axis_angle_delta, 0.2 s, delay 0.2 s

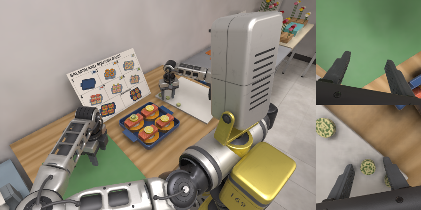R 566 -236 27, 0 0 -100, 42 91 0, 52. L 376 300 122, 0 0 -100, 64 -77 0, 62. Base. Camera -89 412 755, 57 -50 -65, -64 -77 3

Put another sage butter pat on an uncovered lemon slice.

right position: 0.0 0.0 0.1; gripper: 1.9
